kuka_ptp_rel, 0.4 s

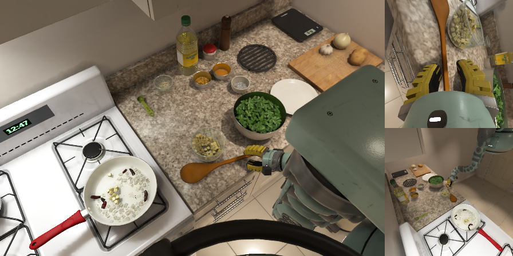R joints 76 2 2 17 61 -32 3, 487 -155 40, 76 42 -49, 59 -14 79, 31. Torso joints 837. Camera 225 259 935, 46 -30 -84, -58 -81 -2

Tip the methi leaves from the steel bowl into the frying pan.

PTP_REL {A1 3.26, A2 -1.01, A3 0.33, A4 3.38, A5 1.48, A6 -2.58, A7 7.64}
GRIP(44.6)
